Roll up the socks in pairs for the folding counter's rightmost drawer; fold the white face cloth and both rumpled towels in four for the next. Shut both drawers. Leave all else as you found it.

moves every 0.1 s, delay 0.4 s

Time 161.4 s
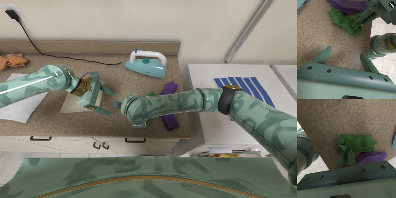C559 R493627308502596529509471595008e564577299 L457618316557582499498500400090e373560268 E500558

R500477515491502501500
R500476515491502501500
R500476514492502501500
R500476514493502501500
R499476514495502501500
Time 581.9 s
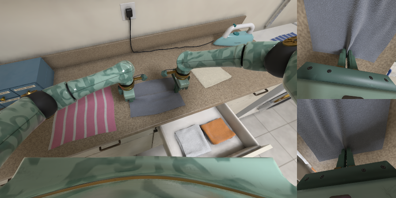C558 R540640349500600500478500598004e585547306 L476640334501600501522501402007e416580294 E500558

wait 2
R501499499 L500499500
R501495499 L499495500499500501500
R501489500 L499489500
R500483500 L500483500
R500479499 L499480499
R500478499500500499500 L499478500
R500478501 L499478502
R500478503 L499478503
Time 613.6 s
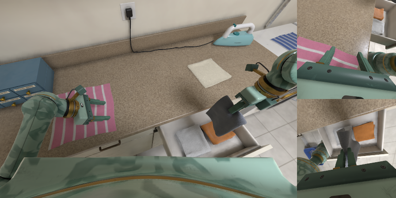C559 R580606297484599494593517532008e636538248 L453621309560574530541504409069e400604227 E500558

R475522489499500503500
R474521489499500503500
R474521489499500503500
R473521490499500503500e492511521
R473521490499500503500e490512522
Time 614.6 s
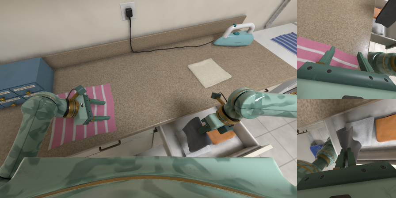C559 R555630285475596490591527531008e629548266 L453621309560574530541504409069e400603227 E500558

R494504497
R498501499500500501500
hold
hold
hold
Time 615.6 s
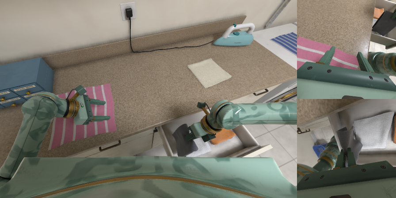C559 R545638282471595490590531530008e625555272 L453621309560574530541504409069e401604227 E500558

R495512499498500507500
R497513500498500508500
R499513501498500508500
R504512501498500508500
R508510503498500508500
R512508504498500506500
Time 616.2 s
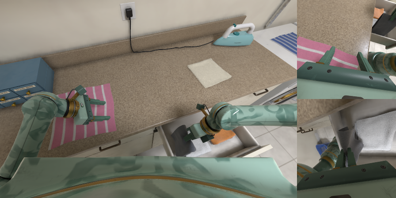C559 R544642282463592488587539530008e625557270 L453621309560574530541504409069e401604227 E500558

R514506505498500505500
R515504505498500504500
R515503506499500504500
R516503506499500503500
R516503506499500503500
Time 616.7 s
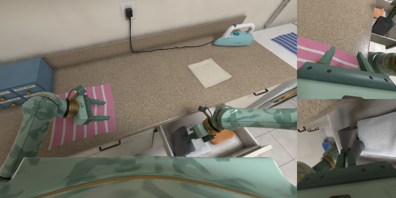C559 R547648283453587484582550528008e627558267 L453621309560574530541504409069e401604227 E500558

R516504506499500503500
R515505505
R514507505499500502500
R514508505
R514509505500500502500
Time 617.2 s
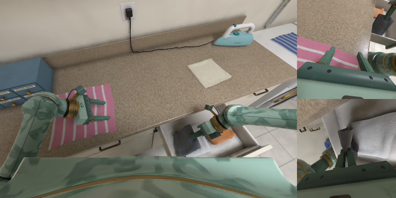C559 R556650286448583482579555527008e629557263 L453621309560574530541504409069e401604227 E500558

R514509506
R514509505500500501500
R513510505499500501500
R512512504
R511512504
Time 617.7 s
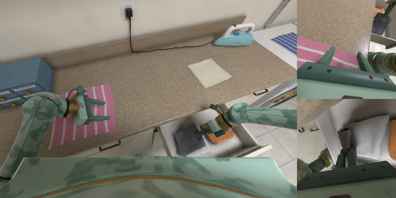C559 R563654289445582482577558527008e629559262 L453621309560574530541504409069e401604227 E500558

R512513504
R511513504
R510514504
R510515503e495508505
R509515503e494508505
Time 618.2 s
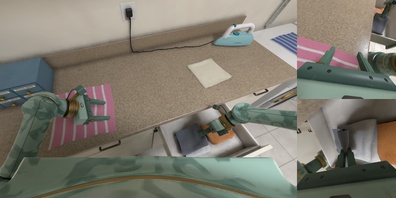C559 R570660291444581481576559526008e627562262 L453621309560574530541504409069e401604227 E500558

R508515503e494510504
R507515503e493511503
R506514502
R505510501
R503507501
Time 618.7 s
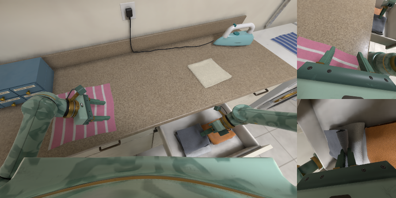C559 R575668293444581481576559526008e624566264 L453621309560574530541504409069e401604227 E500558

R502504501
hold
hold
R501499500500500500504
R501498499500500500511
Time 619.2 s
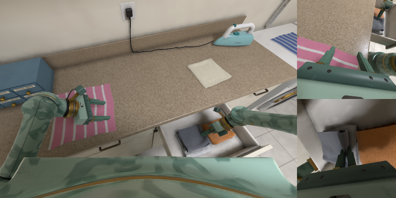C559 R578674294444581481576559526008e622570265 L453621309560574530541504409069e401604227 E500558

R502498500
R503497500500500500509
R505496501
R506496502500500500508
R507495503
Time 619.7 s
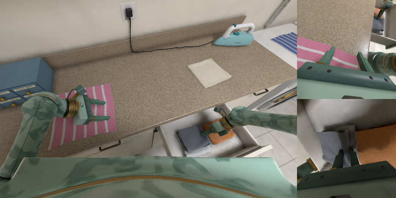C559 R578673294444581481576559526019e622570265 L453621309560574530541504409069e400604227 E500558

R508495503
R509495503
R509495503
R508495503
R508495503
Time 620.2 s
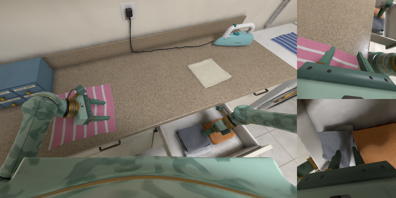C559 R582671295444581481576559526036e623568264 L453621309560574530541504409069e401604227 E500558

hold
hold
hold
R502495500501500499500
R505489501501500497500
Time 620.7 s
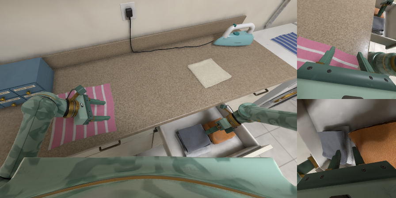C559 R586669297444581481576559526036e624567264 L453621309560574530541504409069e401604227 E500558

R507482502502501496500
R508476502502501495500
R507472500502500493500
R506470497502499492497
R504469495503500491500
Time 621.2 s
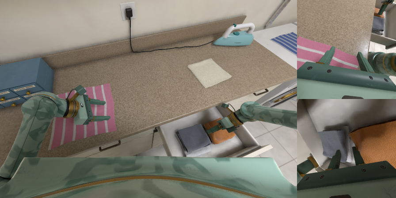C559 R587665297447583483579556527036e627563262 L453621309560574530541504409069e400604227 E500558

R502468493503500491500
R501468492503500490500
R501469492503500490497
R501471492503500491500
R501473493503500492500
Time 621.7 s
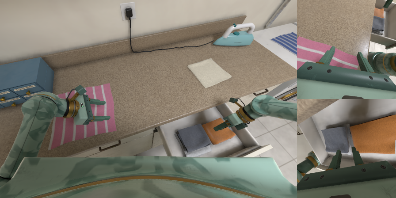C559 R590649296460591487586542529033e634551254 L453621309560574530541504409069e401604227 E500558

R500479495502500493500
R500485496501500495500
R500493498
R500497499
hold
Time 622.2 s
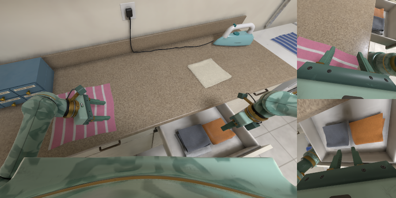C559 R591635292476597493592525531030e637543245 L453621309560574530541504409069e401604227 E500558

hold
R502500497502498499500
R504501494504496498495
R508501490507493497500
R510501487509491496496
R512501485511490495500
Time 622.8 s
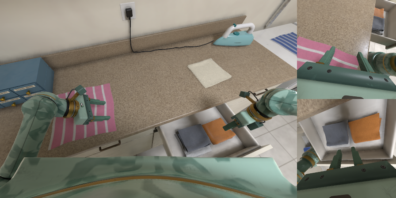C559 R591633292478597493592523531030e637542243 L453621309560574530541504409069e401604227 E500558

R513501485512489494497
R514501485512488494500
R513501485512488494497e500491472
R513501484512489494500e498491471
R513500485512489495497e497489471
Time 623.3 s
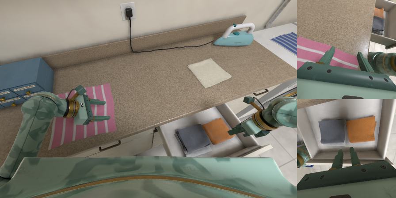C559 R596634286485599505588511547019e638538233 L453621309560574530541504409069e401604227 E500558

R513500484512489495500e495490472
R512501484512489494497
R512501485512489494500
R512501485512488494500
R512502485512488494500
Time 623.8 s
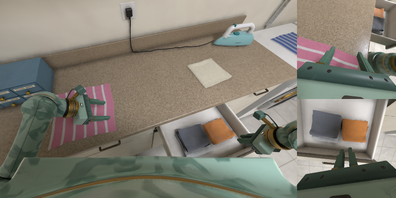C559 R603634278492597524576490565013e637532218 L453621309560574530541504409069e400604227 E500558

R511504485512489494500
R510506485512489495500
R510506485512488495497
R510506485513488494500
R509505486512490494500e481512468
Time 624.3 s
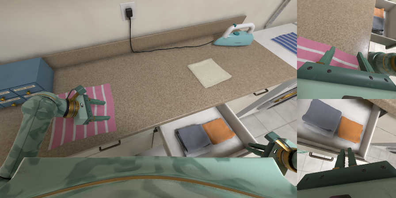C559 R609635270495590543559468574010e632530203 L453621309560574530541504409069e400604227 E500558

R504504490507493497500e490507485
Re499499498
hold
Re505495507
hold
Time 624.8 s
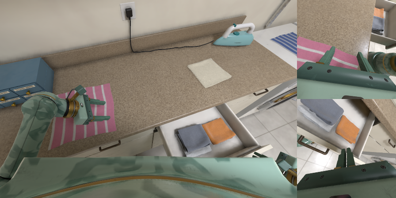C558 R613638262493580560540447575004e624536188 L453621309560574530541504409069e400603227 E500558

Re505496508
R500500500e506495510
Re507494512
R500500500
Re508493515
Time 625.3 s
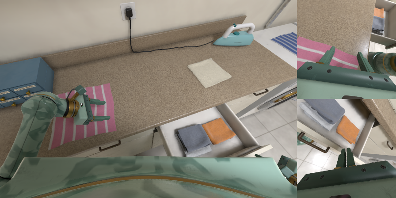C559 R613638262492580560539447575004e626534190 L453621309560574530541504409069e401604227 E500558

Re510491520
Re511491524
Re510492525
Re510492527
Re509493527
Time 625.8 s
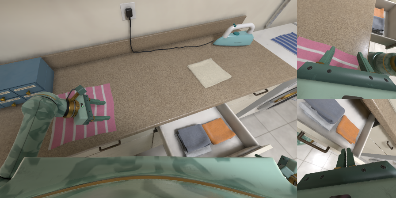C559 R613639262492579560538447575004e630531198 L453621309560574530541504409069e401604227 E500558

R500500500e508494526
Re507495526
R500500500500501499500e505498524
Re504498521
Re503499519
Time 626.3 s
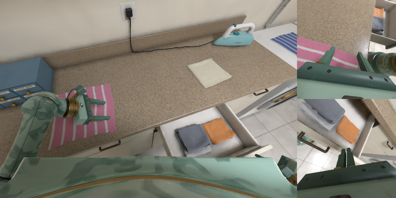C559 R613638262492579560538447575004e634527211 L453621309560574530541504409069e401604227 E500558

R500500499e503498518
Re502500516
R503502496503497499500e502503515
R506505491507493496495e502512512
R508506486511490495500
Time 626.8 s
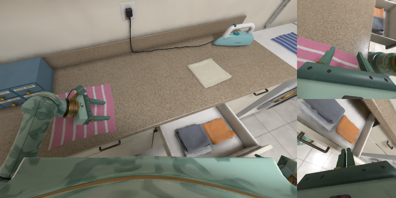C559 R613638262493579560539446575004e637525222 L453621309560574530541504409069e401603227 E500558

R509506485512488494500
R508507484512488494500
R507508486512489494500
R506511488512489494500
R505515492512489494500
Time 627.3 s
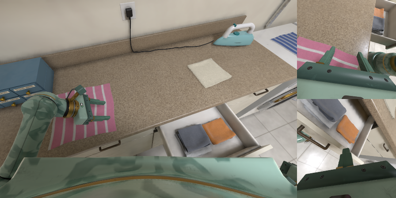C559 R616640258490573568527436572000e638531227 L453621309560574530541504409069e400604227 E500558

R503519496512489494500
R501522498512489494500
R500524500512489494500
R499525502511490495500
R497524505509492496500
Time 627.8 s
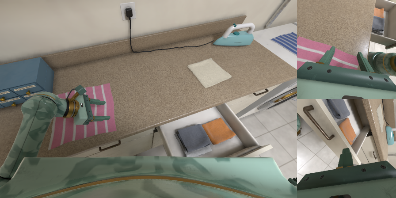C559 R619646252481558579505420560000e637548231 L453621309560574530541504409069e400604227 E500558

R496523510507494496500
R496519511504496497500
R496514511
R497508507
hold
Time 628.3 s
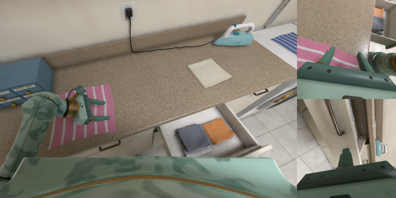C559 R618659253470544585489410543000e631569233 L453621309560574530541504409069e400604227 E500558

hold
R500500501
R499500503
R498500505
R497500509
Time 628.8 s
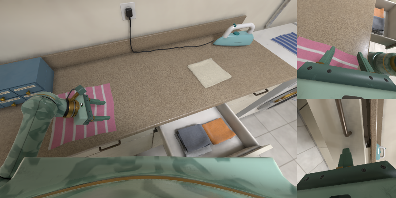C559 R617664257469543585486410540000e629572234 L453621309560574530541504409069e400604227 E500558

R495500512
R495499515
R495499516
R494499518501500500500
R494499518
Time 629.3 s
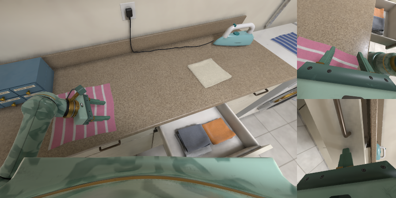C559 R616664260469543585486410540000e629572236 L453621309560574530541504409069e400604227 E500558

R494499518
R494499517
R494499518
R494499518
R494499518
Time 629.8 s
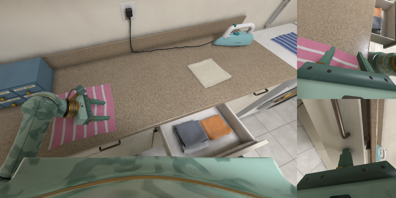C559 R613664268469543585486410540000e630570238 L453621309560574530541504409069e400604227 E500558

R494499517
R494499517
R494499517
R494499518
R494499518
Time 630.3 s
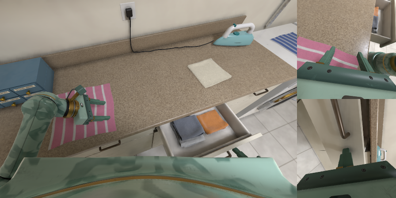C559 R610664276469543585486410540000e630569241 L453621309560574530541504409069e400604227 E500558

R494499518
R494499517
R494499517
R495499517
R494499517
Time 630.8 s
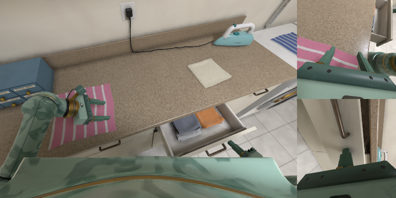C559 R607664285469543585486410540000e630569244 L453621309560574530541504409069e400604227 E500558

R494499517
R494500517
R494500518
R495499517
R495499517
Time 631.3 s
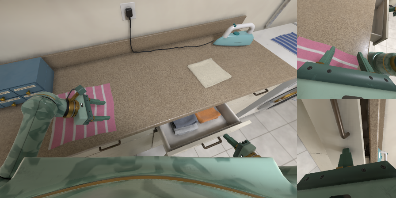C559 R604664293469543585486410540000e629569247 L453621309560574530541504409069e400604227 E500558

R494499517
R494499518
R494499517
R495499517e496502510
R495500517
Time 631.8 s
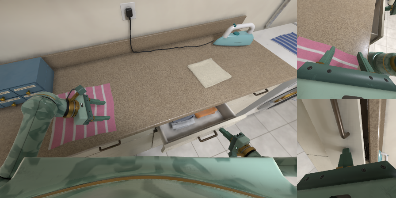C559 R601664302469543585486410540000e628569250 L453621309560574530541504409069e400604227 E500558

R494500518
R494500517
R495499517
R495499517
R495499517
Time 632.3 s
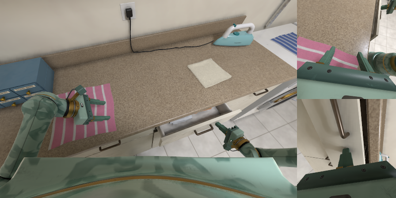C559 R598664311469542585486409540000e627570254 L453621309560574530541504409069e401604227 E500558

R495499516
R495499515
R496499512
R498499509
R499500504
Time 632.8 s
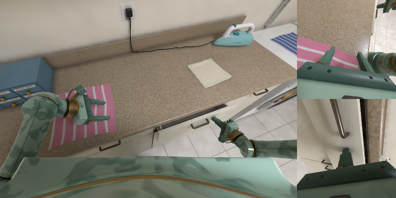C559 R596664319469543585486410540000e625571258 L453621309560574530541504409069e401604227 E500558

hold
R500500500
hold
hold
R500500501
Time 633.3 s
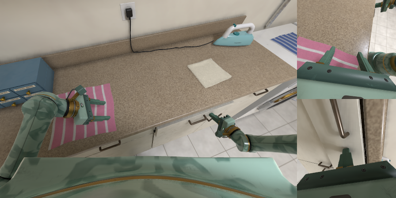C559 R594664324469542585486409540000e624572259 L453621309560574530541504409069e401604227 E500558

hold
R499500503
R499500504
R499500504
R499500504
R499500504
R498500505
R498500505
R498500505
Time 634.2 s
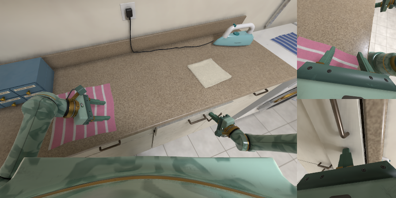C559 R594664325469542585486409540000e624572260 L453621309560574530541504409069e401604227 E500558

R499500504
R499500504
R499500504
R498500504
R498500504
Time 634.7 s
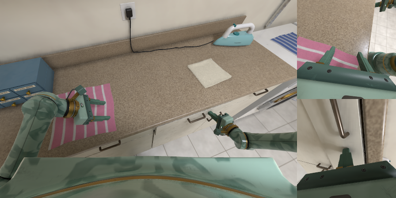C559 R593664327469542585486409540000e623572260 L453621309560574530541504409069e401604227 E500558

R498500504
R498500504
R498500505
R498500505
R499500504
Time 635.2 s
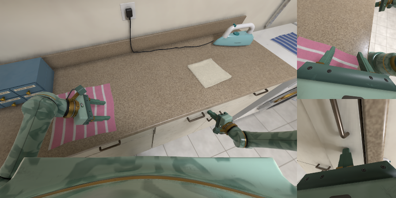C559 R593664328470542585486409540000e622573261 L453621309560574530541504409069e401604227 E500558

R499500504
R499500504
R499500504
R499500504
R499500504
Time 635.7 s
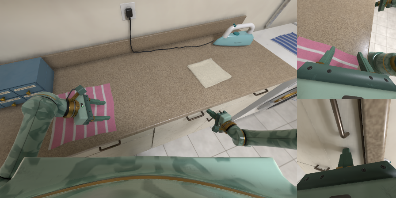C559 R592664330469542585486409540000e622573262 L453621309560574530541504409069e401604227 E500558

R498500504
R498500506501500500500
R498500507
R500500501500500500500
hold
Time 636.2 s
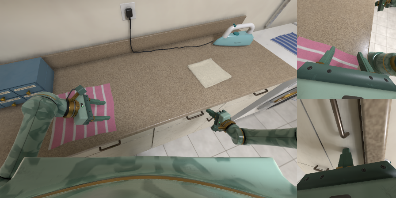C558 R592664331470542585486409540000e622573263 L453621309560574530541504409069e401604227 E500558

hold
hold
hold
hold
R501499496
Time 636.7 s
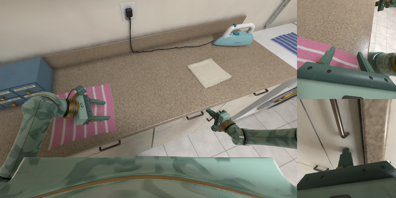C559 R592664331470542585486409540000e622573262 L453621309560574530541504409069e401604227 E500558

R503498490500499500510
R507497482500499500508
R509495476500500500504
R510494471
R510494469500500500514
R511492470
